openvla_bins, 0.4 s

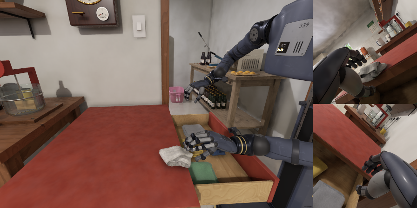R 210 -25 848, -32 91 28, -93 -25 -26, 39, tips 15 20 124, 21 74 125, 4 74 125, -13 75 122, -27 77 109. L 129 167 506, -80 57 17, 59 75 30, 63, tips 15 -8 124, 21 -86 126, 4 -86 125, -13 -86 122, -28 -89 109. Base. Camera 1161, -3 -94 -35

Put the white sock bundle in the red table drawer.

128 128 128 128 128 128 106 128 128 128 128 128 128 128 128 128 128 128 128 128 128 128 110 136 130 128 128 128 168 128 128 128 128 128 128 128 128 128 128 128 128 128 128 128 128 128 128
